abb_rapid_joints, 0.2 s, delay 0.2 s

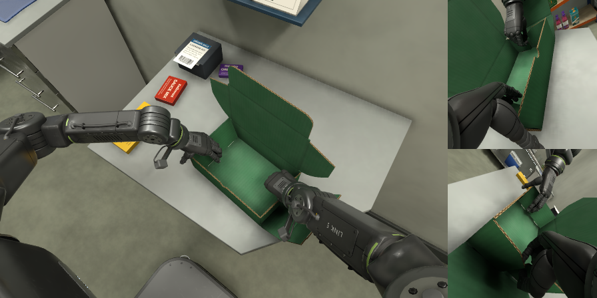R joints 104 25 -146 99 -46 1 126, 503 -85 33, 19 -4 -98, 20 98 0, 0, tips 6 26 92, 17 37 90, 6 38 50, -8 36 44, -18 35 43. L joints 40 49 -59 113 53 -64 8, 456 140 40, -7 10 -99, -68 72 13, 81, tips 13 11 103, 18 -89 104, 4 -89 105, -10 -91 102, -22 -90 84. Torso joints 746. Base. Camera 267 -164 751, 32 34 -89, 61 -79 -8
T_ROB_R: MoveAbsJ [103.8,25.2,-146.3,98.5,-45.7,1.3,125.6], vmax, fine, tool0;
T_ROB_R: g_MoveTo 0.0;
T_ROB_R: Set_thumb [6.4,26.2,92.4];
T_ROB_R: Set_index [17.0,36.8,89.6];
T_ROB_R: Set_middle [5.6,38.3,50.0];
T_ROB_R: Set_ring [-8.4,36.1,44.4];
T_ROB_R: Set_little [-18.3,34.7,42.5];
T_ROB_L: MoveAbsJ [40.2,48.6,-58.7,112.6,53.3,-63.6,8.0], vmax, fine, tool0;
T_ROB_L: g_MoveTo 80.6;
T_ROB_L: Set_thumb [13.2,11.1,103.1];
T_ROB_L: Set_index [17.5,-88.8,104.2];
T_ROB_L: Set_middle [3.8,-89.0,105.2];
T_ROB_L: Set_ring [-9.9,-90.5,102.0];
T_ROB_L: Set_little [-21.8,-90.0,84.2];
Set_torso [746.5];
Set_base [0.0,0.0,0.0];

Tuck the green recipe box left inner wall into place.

T_ROB_R: MoveAbsJ [99.0,28.0,-141.7,96.2,-46.9,4.5,124.0], vmax, fine, tool0;
T_ROB_R: Set_thumb [17.3,52.2,73.9];
T_ROB_R: Set_index [20.6,23.0,74.7];
T_ROB_R: Set_middle [5.5,37.7,52.6];
T_ROB_R: Set_ring [-9.0,36.0,46.7];
T_ROB_R: Set_little [-17.8,34.7,42.7];
T_ROB_L: MoveAbsJ [43.7,49.7,-59.2,105.7,69.6,-62.2,-17.2], vmax, fine, tool0;
T_ROB_L: g_MoveTo 80.3;
T_ROB_L: Set_thumb [12.2,10.5,103.5];
T_ROB_L: Set_index [17.5,-88.6,104.3];
T_ROB_L: Set_middle [3.8,-89.2,105.2];
T_ROB_L: Set_ring [-10.1,-90.2,102.1];
T_ROB_L: Set_little [-27.8,-88.0,86.2];
Set_torso [745.3];
Set_base [0.0,0.1,0.0];
